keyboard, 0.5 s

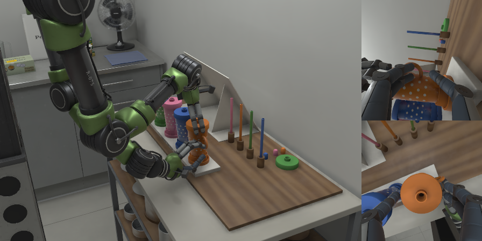R 32 618 1274, 17 99 1, 11 -1 -99, 89, tips 0 -53 146, 12 53 147, -12 53 147. L 40 701 1215, 83 -14 55, 11 99 8, 30, tips 0 24 146, 12 -23 147, -12 -23 147. Base. Camera 1698, -2 43 90, 100 4 0

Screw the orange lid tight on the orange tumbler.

R> f1 q30 x11 thumb 0 8 0 index 0 -7 0 middle 0 -6 0
